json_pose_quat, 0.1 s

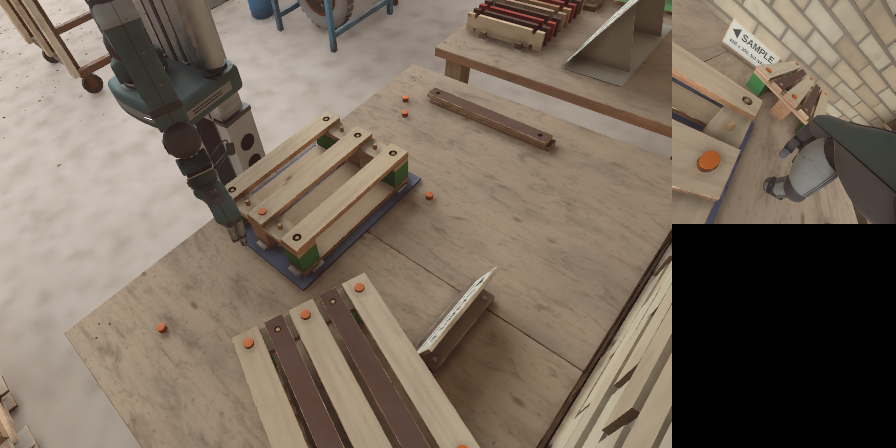R 273 536 980, -1 0 -100, 40 92 0, 21, tips 16 22 125, 15 72 126, 6 44 74. Base. Camera 574 1150 1738, -45 -45 -77, -59 80 -12
{"arm": {"position": [0.273, 0.536, 0.980], "rotation": [0.003, -0.205, -0.979, -0.001], "gripper": 0.021, "thumb": [0.016, 0.022, 0.125], "index": [0.015, 0.072, 0.126], "middle": [0.006, 0.044, 0.074]}, "base": [0.000, 0.000, 0.000]}

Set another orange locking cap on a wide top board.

{"arm": {"position": [0.329, 0.522, 0.969], "rotation": [0.001, -0.247, -0.969, -0.005], "thumb": [0.015, 0.022, 0.125], "index": [0.015, 0.073, 0.126]}}
